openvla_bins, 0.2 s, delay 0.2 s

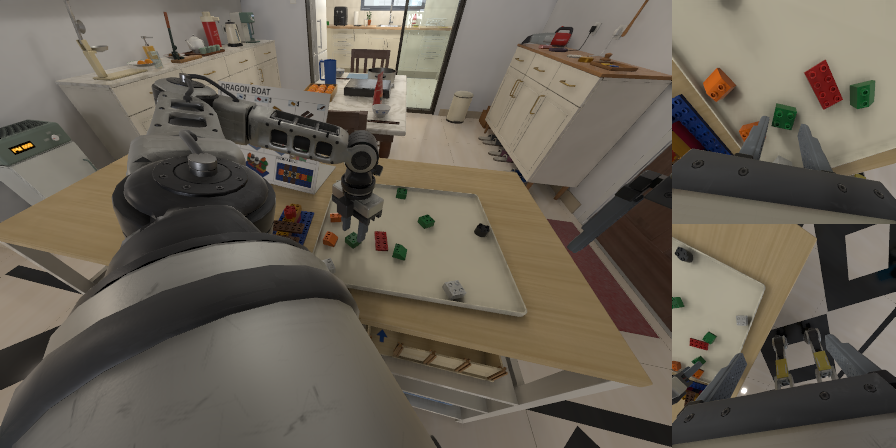R 306 57 214, 0 71 70, 47 62 -63, 110. L 44 18 556, -1 72 70, 66 53 -53, 41. Base. Head 62 44. Camera 453, 0 -71 -70

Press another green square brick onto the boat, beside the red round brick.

128 128 128 128 128 128 255 128 128 128 128 128 128 96 128 128 128 128 128
